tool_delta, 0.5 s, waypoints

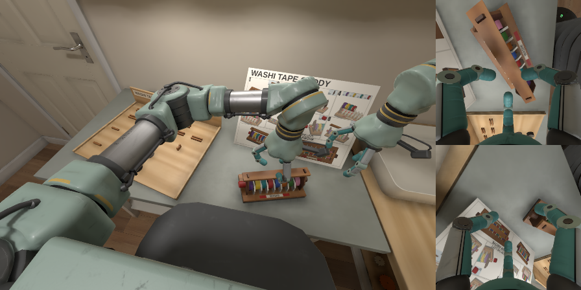R 383 402 290, -6 100 -1, -100 -6 -7, 80, tips 0 -28 147, 50 29 147, -50 29 147. L 172 434 276, 4 100 -3, 11 -3 -99, 47, tips 0 32 133, 27 -16 132, -27 -16 132. Base. Head 12 50. Camera 547, 0 76 65, 100 0 0

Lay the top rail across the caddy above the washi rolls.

R500501500500500500501i500500500m500500500 L443483431500500500501t500500500i500500500m500500500 B500500500
